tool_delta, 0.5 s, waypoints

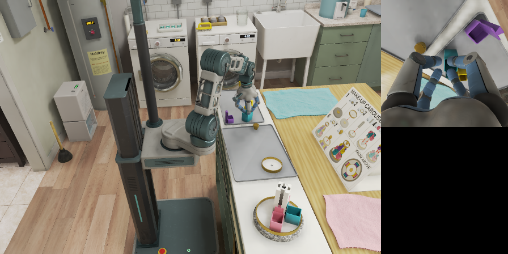R 262 868 1338, 12 99 12, -1 -12 99, 22, tips 0 -21 157, 21 0 157, 0 20 157, -21 0 158. Base. Camera 961, -3 59 81, 100 5 0

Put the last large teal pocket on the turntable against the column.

R504496537500500500490t500505500i496500500m500495500r505500500 B500500500
